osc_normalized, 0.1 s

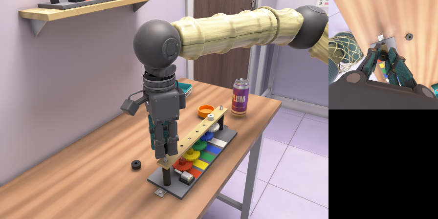R 638 161 133, 0 0 -100, 89 -45 0, 22. Camera 294 456 488, 65 -57 -50, -69 -72 -6

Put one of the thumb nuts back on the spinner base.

[-0.002, -0.001, -0.012, 0.000, 0.000, 0.000, 1.00]
